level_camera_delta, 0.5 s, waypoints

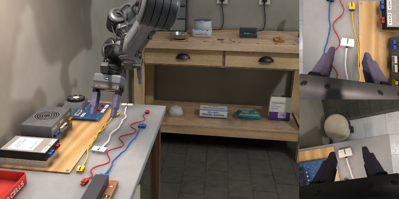R -71 449 1556, 6 94 33, 99 0 -16, 55. L -147 451 1179, -16 88 -44, -94 0 34, 60. Base. Camera 562, 0 33 95, 100 0 0

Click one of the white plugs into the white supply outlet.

R500500500 L500500500 B505498509
